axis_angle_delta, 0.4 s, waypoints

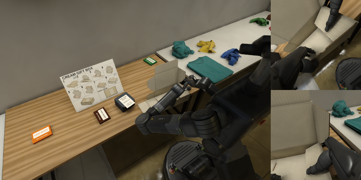R 450 -103 63, 33 57 -76, 84 -54 -3, 96, tips 15 -9 123, 24 107 123, 4 107 125, -13 106 122, -28 104 102. L 346 54 36, -31 6 -95, -93 18 31, 47, tips 19 -52 119, 21 -106 124, 5 -121 121, -12 -106 122, -28 -104 102. Base. Camera -121 620 943, 61 -34 -72, -52 -85 -4

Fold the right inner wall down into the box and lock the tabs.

right position: 0.7 -1.4 -1.9; rotation: -0.79 0.51 -0.33 25.4; gripper: 8.7; thumb: -0.3 0.1 0.0; index: -0.6 -1.3 0.3; middle: 0.0 -0.1 0.0; ring: 0.0 0.1 0.0; little: 0.0 0.1 0.0
left position: -0.1 0.1 -1.0; rotation: 0.14 0.99 -0.02 3.4; gripper: 3.2; thumb: 0.2 -0.9 -0.5; index: 0.0 0.0 0.1; middle: 0.0 -0.8 -0.2; ring: 0.0 0.0 0.0; little: 0.1 0.0 0.0
base: 0.0 0.0 0.0
